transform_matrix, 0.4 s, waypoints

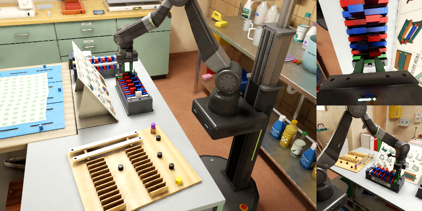R 466 -358 943, 0 -1 -100, 100 3 0, 29. Base. Camera 730 931 1630, -27 -78 -57, -95 31 3
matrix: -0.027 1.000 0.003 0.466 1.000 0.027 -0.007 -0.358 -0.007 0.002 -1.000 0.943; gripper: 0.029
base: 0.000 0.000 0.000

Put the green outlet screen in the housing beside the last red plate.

matrix: -0.027 1.000 0.002 0.466 1.000 0.027 -0.007 -0.358 -0.007 0.002 -1.000 0.942; gripper: 0.040
